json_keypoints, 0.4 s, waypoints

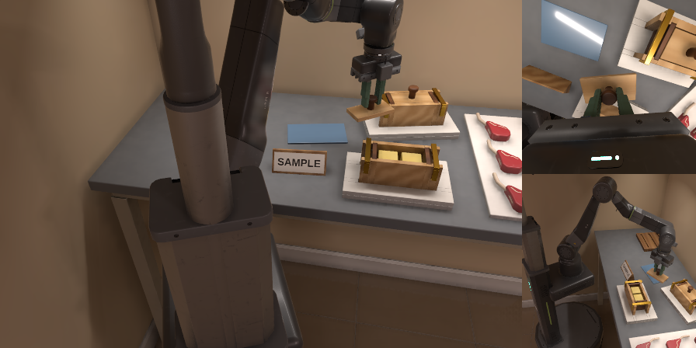R 382 -438 152, 1 0 -100, 18 -98 0, 26. Base. Camera -524 -8 704, 77 -12 -63, -18 -98 -4
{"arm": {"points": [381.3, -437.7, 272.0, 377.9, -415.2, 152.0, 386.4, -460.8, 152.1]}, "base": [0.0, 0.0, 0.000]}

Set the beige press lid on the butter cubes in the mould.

{"arm": {"points": [269.8, -451.8, 278.0, 272.7, -442.2, 158.0, 267.2, -461.4, 158.0]}, "base": [-0.2, -0.1, 0.000]}
